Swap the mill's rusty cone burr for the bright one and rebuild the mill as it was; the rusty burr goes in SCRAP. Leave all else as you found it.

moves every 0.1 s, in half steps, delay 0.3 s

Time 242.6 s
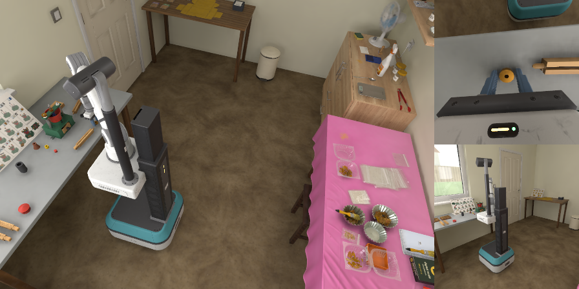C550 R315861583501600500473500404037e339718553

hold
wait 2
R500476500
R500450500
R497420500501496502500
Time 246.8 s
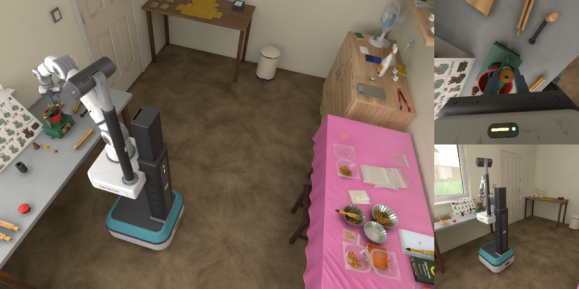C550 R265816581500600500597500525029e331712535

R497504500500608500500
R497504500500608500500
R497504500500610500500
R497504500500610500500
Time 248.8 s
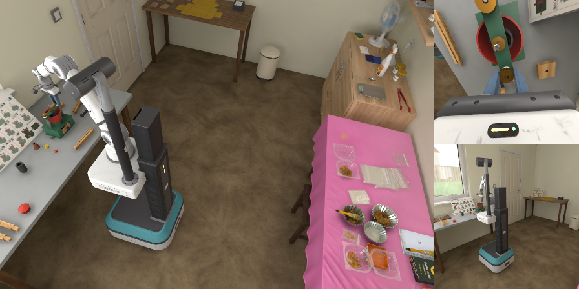C550 R265817581500600500413500550029e330712535

R500502503500608500500
R500502503502602499500
R498502501502566499500
R500502500502526499500
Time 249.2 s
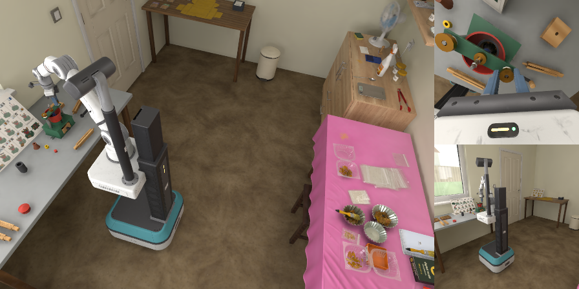C550 R265817581500600500474500597029e330712535

hold
hold
R500502500500500500510
R500502500500500500508
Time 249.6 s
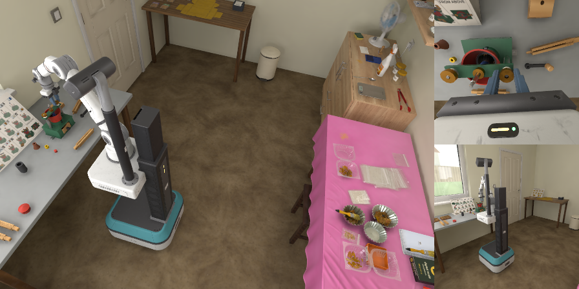C550 R265817581500600500522500598029e330712535

hold
hold
R500500500500494500500
R500500500500458500500
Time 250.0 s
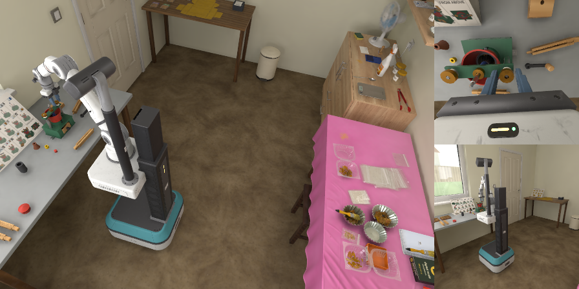C550 R265817581500600499522500597039e330712535

R500498500500416500500
R500498500500396500500
R500498500500394500500
R501500502500392500500
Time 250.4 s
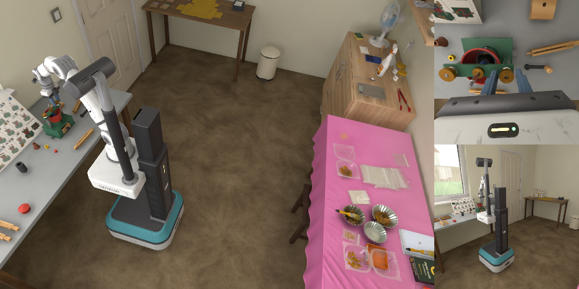C550 R264817581500600500511500599037e330712535

R501500502498392501500
R500500500498392501500
R500500500500392500500
R500500500500392500500
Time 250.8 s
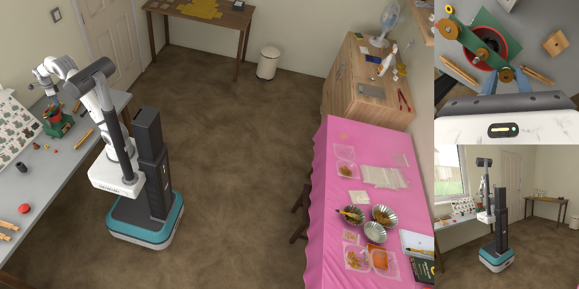C550 R264817581501600500438500579037e330712535

R500498500500392500500
R500498500500394500500
R502500499499394498500
R502500499499392498500
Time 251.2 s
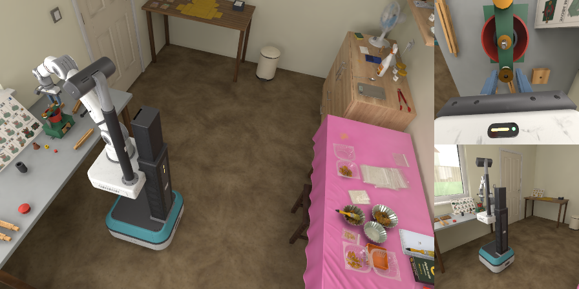C550 R264817581500600500401500512037e330712535

R500500500498392501500
R500498500498392501500
R500498500500392500500
R500500500500392500500
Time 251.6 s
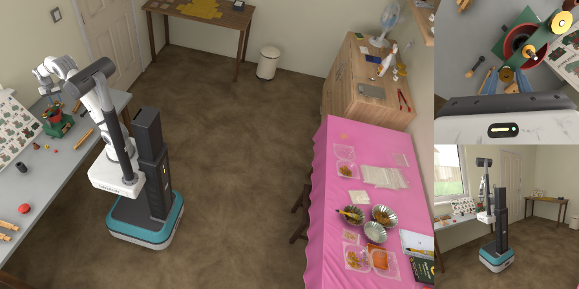C550 R265817581501600500421501439037e330712535

R500500500500392500500
R500500500500392500500
R500500500500392500500
R500500500500392500500
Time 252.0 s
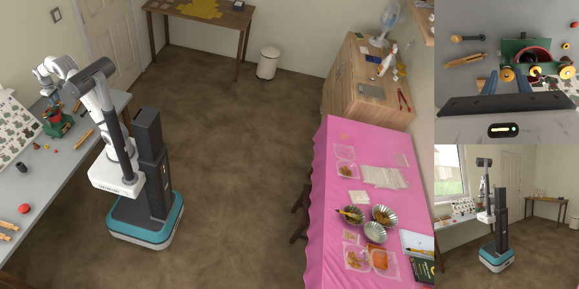C550 R264817581500600500488500401037e330712535

R500498500500394500500
R500498500500394500500
R500500500500392500500
R500500500500392500500
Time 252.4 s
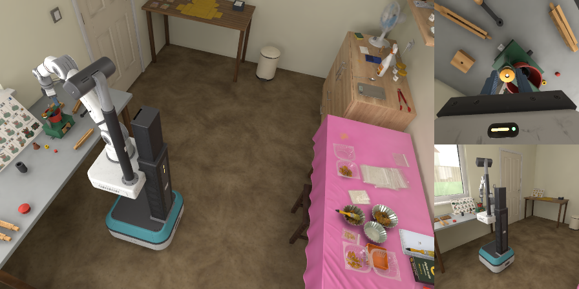C550 R264817581500600500562500421037e330712535

R502500499499392498500
R502498499499392498500
R500500500498400501500
R500500500498436501500
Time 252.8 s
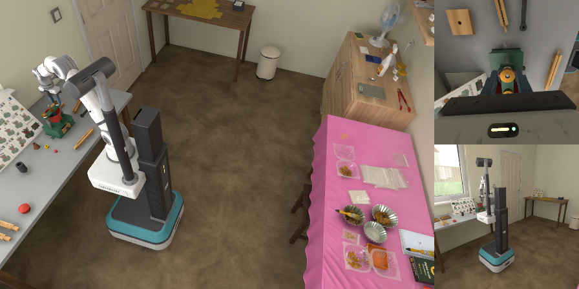C550 R264817581500600500599500488037e330712535

R501500502500476500500
hold
R500500500500500500463
hold
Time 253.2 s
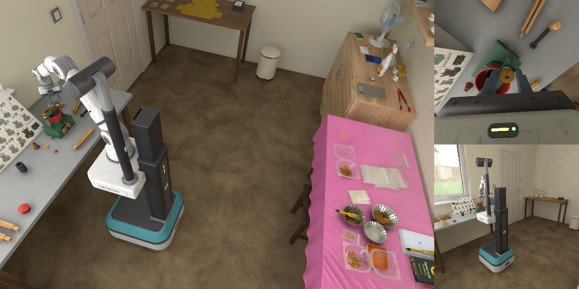C550 R264817581500600500586500551037e330712535

hold
hold
hold
hold
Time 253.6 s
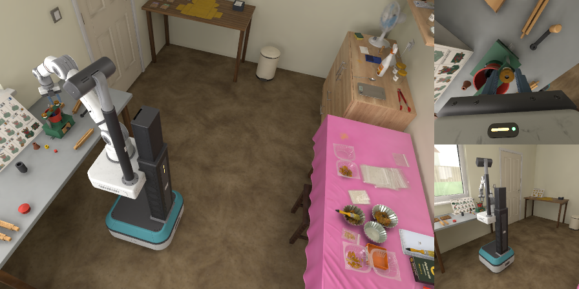C550 R265817581501600500585500553030e330712535

R499498498500508500500
R499498498500544500500
R499498498500582500500
R499498498501604502500
R499498498501608502500
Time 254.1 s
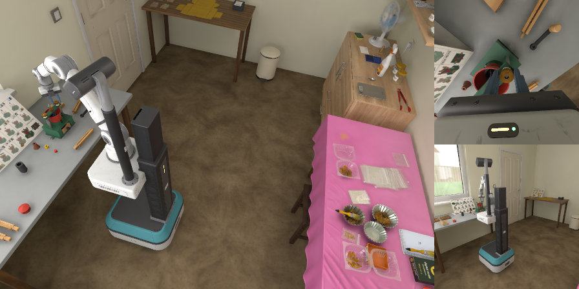C550 R265817581501600500586499551029e330712535

R499498498500610500500
R499498498500610500500
R497498500502610499500
R497498500502608499500
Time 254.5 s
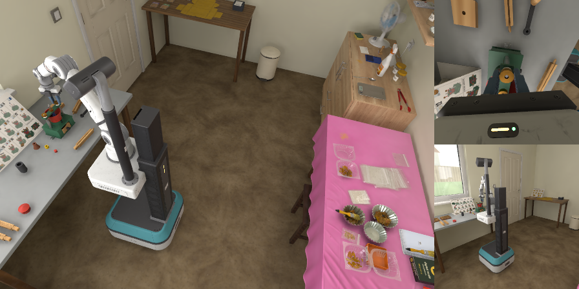C550 R265817581500600500599500487029e331712535

R497498500500608500500
R496500501501608502500
R496500501501610502500
R496500501501610502500
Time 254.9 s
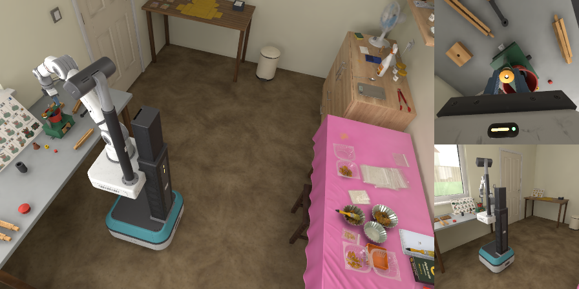C550 R265817581501600500561500421029e330712535

R496500501503610500500
R496500501503608500500
R497500502503608500500
R495500504503610500500
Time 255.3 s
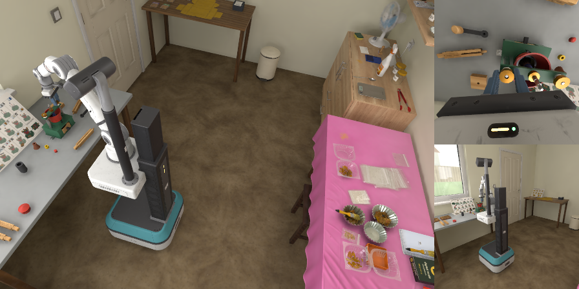C550 R265817581500600500487500401029e331712535

R495500504503610500500
R497500502503608500500
R498500504502608499500
R498500504502610499500
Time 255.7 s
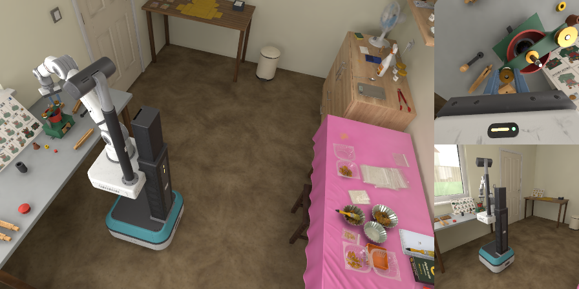C550 R265817581500600500420500439029e330712535

R498500504502610499500
R498500504502608499500
R498500504502608499500
R500500503502610499500
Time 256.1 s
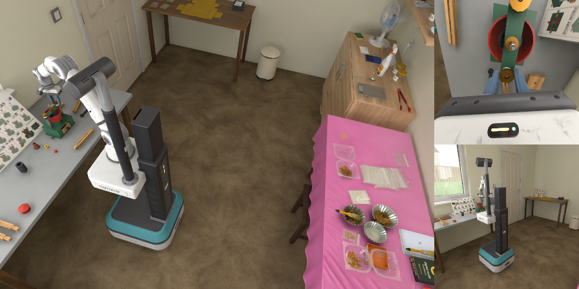C550 R265817581500600500401500513029e330712535

R500500503502610499500
R500500503502608499500
R500500503502608499500
R501500502502602499500
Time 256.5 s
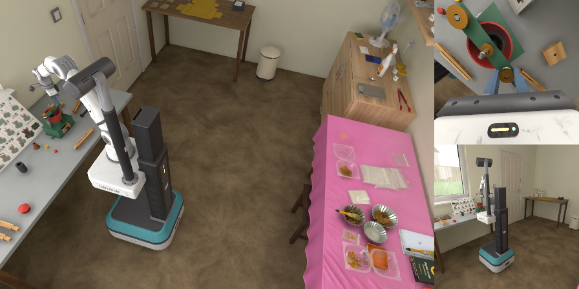C550 R264817581500600500439500579029e330712535

R501500502502564499500
R501500502500524500500
hold
hold
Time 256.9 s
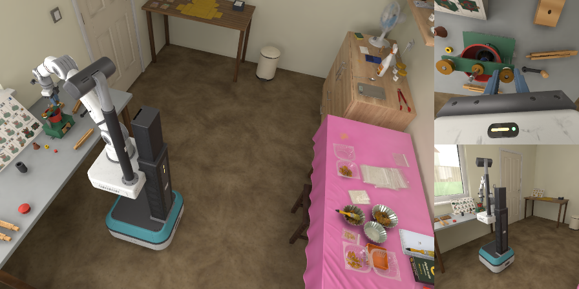C550 R264817581500600500512500599029e330712535

R500500500502500499510
R500500500502500499508
hold
hold
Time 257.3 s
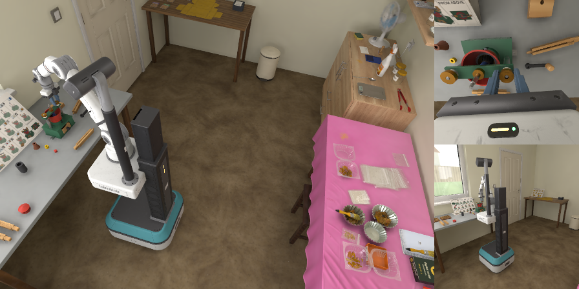C550 R264817581500600500523500597029e330712535

R500498500500492500500
R500498500500456500500
R500500500498416501500
R502500499498396501500
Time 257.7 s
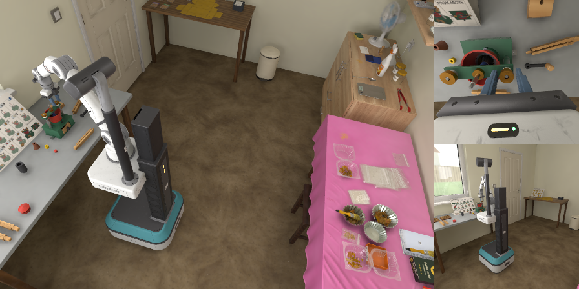C550 R264817581501600500523500597037e330712535

R503500500500394500500
R500498500500392500500
R500500500500392500500
R500500500498392501500
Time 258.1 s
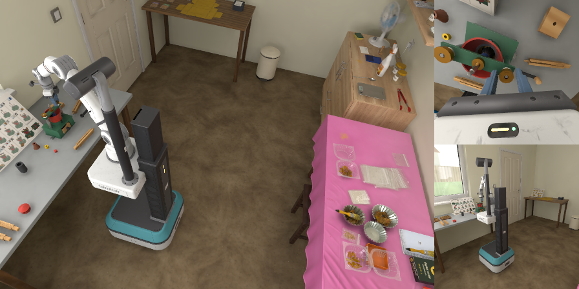C550 R264817581500600500473500596037e330712535

R500500500498392501500
R500498500500392500500
R500500500500394500500
R500500500499394498500
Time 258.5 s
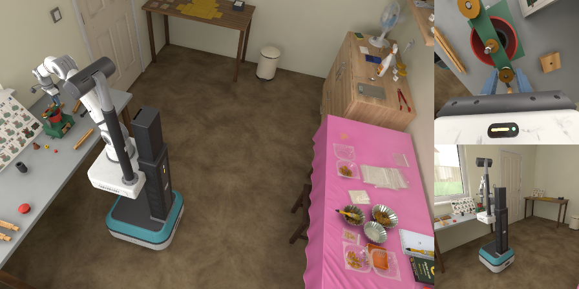C550 R265817581500600500413500549037e330712535

R501500502499392498500
R500500500500392500500
R502498499498392501500
R500498500498392501500
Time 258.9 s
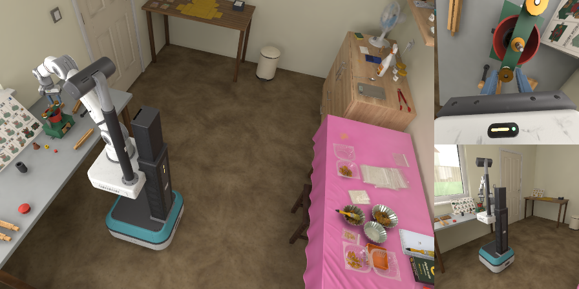C550 R264817581500600500404500474037e330712535

R500500500500392500500
R500500500500392500500
R500500500500392500500
R500500500500394500500
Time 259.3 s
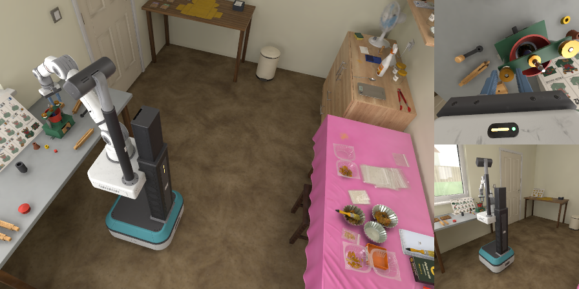C550 R265817581500600500451500413037e330712535

R500500500500392500500
R500498500500392500500
R500498500500392500500
R502500499500392500500
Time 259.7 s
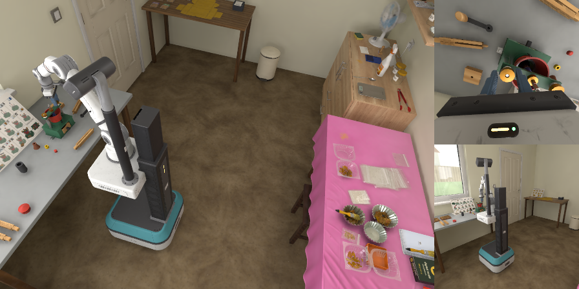C550 R264817581500600500527500404037e330712535

R502500499500392500500
R500500500500394500500
R500500500499394498500
R500500500499392498500
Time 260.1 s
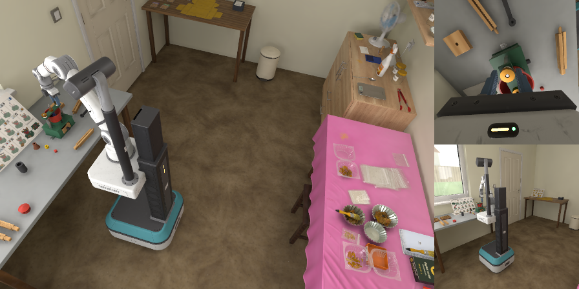C550 R264817581500600500587500451037e330712535

R500500500498398501500
R500498500498436501500
R500498500500476500500
R500500500
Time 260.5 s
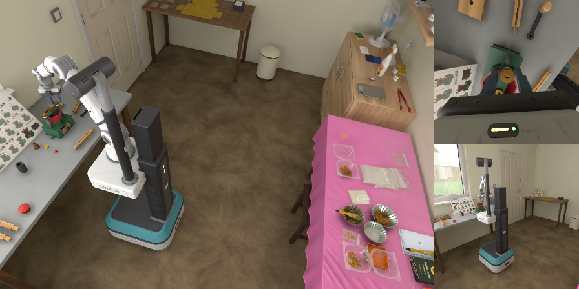C550 R264817581501600500596499527037e330712535

R500500500500500500463
hold
hold
hold
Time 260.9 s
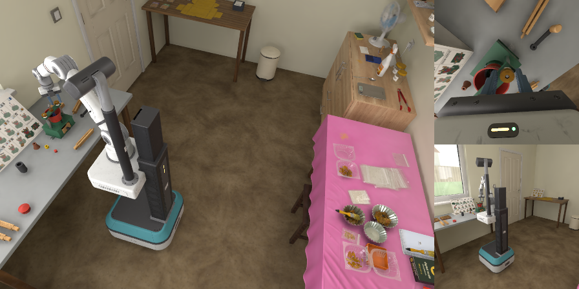C550 R264817581501600500585499553037e330712535

hold
hold
R499500498500508500500
R499500498500544500500
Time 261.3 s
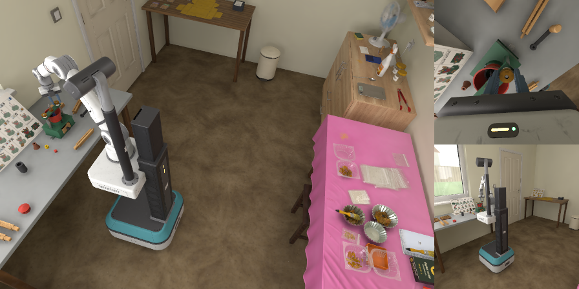C550 R265817581501600500585499553029e330712535

R499500498500584500500
R499500498501604502500
R499500498501608502500
R499500498500608500500
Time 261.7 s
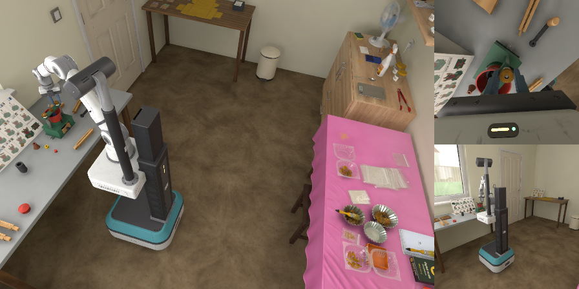C550 R265817581501600500594499534029e330712535

R499500498500610500500
R497500500500610500500
R496500498500610500500
R496500498502610499500
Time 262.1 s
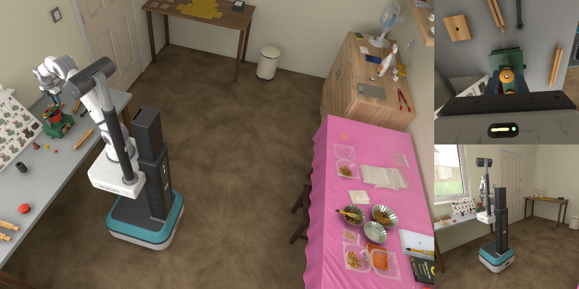C550 R265817581500600500591500459029e330712535

R496500501502608499500
R496500501501608502500
R496500501501610502500
R496500501503610500500
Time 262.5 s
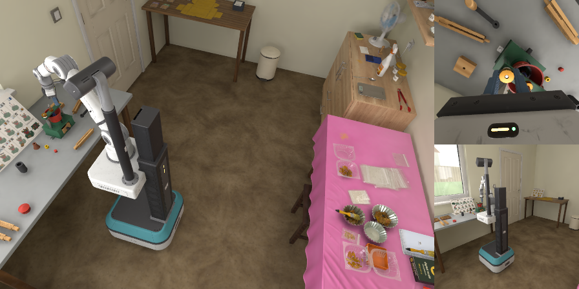C550 R265817581501600500535500406029e330712535

R496500501503610500500
R495500504503608500500
R495500504503608500500
R495500504503610500500
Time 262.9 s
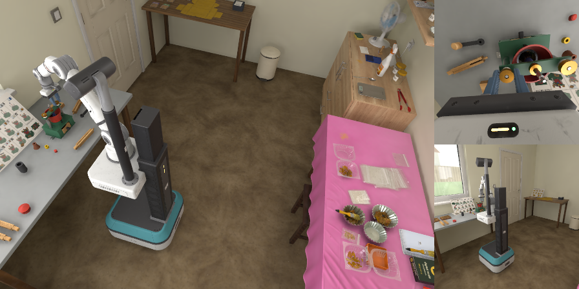C550 R265817581501600500459500409029e330712535

R495502504503610500500
R498502504503610500500
R498502504502608499500
R498502504502608499500
